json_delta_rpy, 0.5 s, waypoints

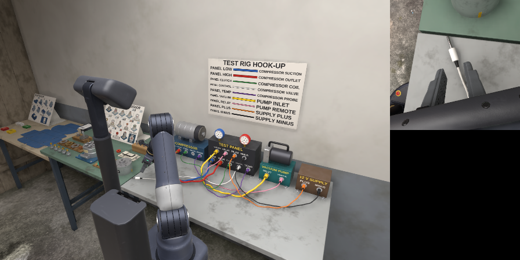R 345 424 898, -20 46 -87, 91 40 0, 29. Base. Camera -466 -441 1643, 77 49 -41, 52 -85 -3

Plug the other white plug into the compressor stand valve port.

{"arm": {"position": {"x": -15.4, "y": 31.5, "z": -60.7}, "rotation": {"roll": 0.0, "pitch": 0.0, "yaw": 3.7}}}
